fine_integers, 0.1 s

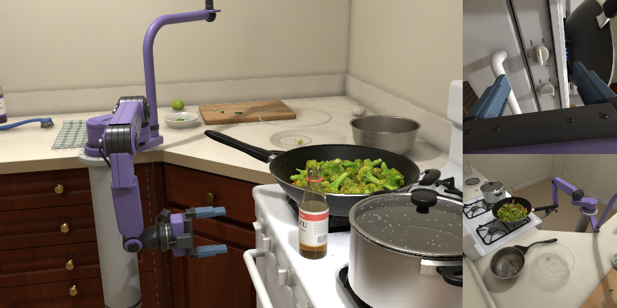R 439 -39 859, 70 72 0, 0 0 100, 94. Camera 1167 -988 1463, -56 77 -32, 81 58 -3
43887,-3868,85933,7246,17678,17736,9387

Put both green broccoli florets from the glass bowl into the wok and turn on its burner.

42902,-4867,85937,7214,17715,17757,9387
